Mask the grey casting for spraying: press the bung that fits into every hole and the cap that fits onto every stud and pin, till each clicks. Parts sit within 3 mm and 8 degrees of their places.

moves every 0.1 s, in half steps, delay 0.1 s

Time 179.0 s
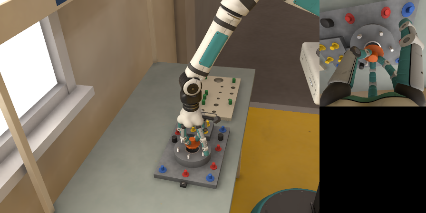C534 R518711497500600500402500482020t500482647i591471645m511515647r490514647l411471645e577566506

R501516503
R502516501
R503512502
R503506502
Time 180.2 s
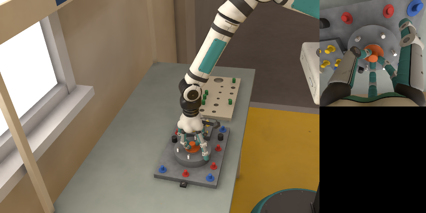C534 R518717498501600502402501482019t500483647i591471645m511515647r490514646l410471645e574570506

R501510503t500521487i499500500m488484489l499500500
R502510501m489484489l501500501
R502516501
R502520501r511485489
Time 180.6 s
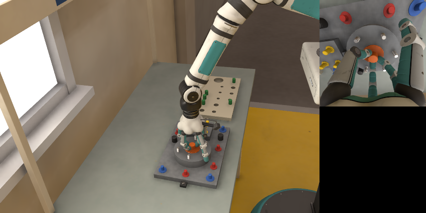C534 R517718498500600502402501482018t500483646i590471645m511514646r490513646l410470645e574571506

R503524502
hold
hold
R503510502
R503500502
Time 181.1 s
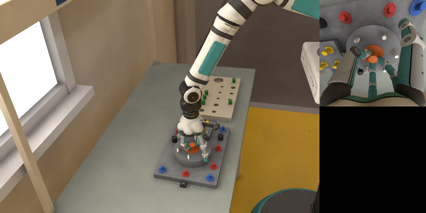C534 R517719498500600502402501482018t500483646i590471645m510514645r490513645l410470645e573572506

R502496501
R502494501
R502494501500500500500
hold
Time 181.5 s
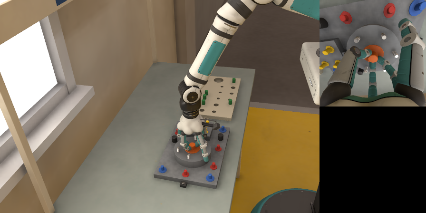C534 R517718498501600502402502482018t500483646i590471645m511514646r490513646l410470645e574571506

hold
R502496501t500517491m491488493r508489493
Rt500506497m497496498r503496498
Rt500499500m500501500r500501500
R502494501
R502486501t500500499m500500499r500501499
R504474505t500500499m501500499r500500499
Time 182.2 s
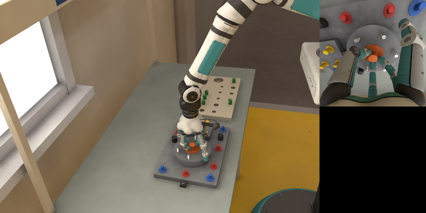C534 R517717498501600502402501482023t500480647i590471645m511516646r489515646l410470645e574570506

R508460518t500498499m502502499r498502499
R512452539500498500500t500493500i508498496m504506500r496505500l492498496
R518462570500496500500i515495491m503505501r496506501l487496492
R524478596500494500500t500496500i516495490l484495489
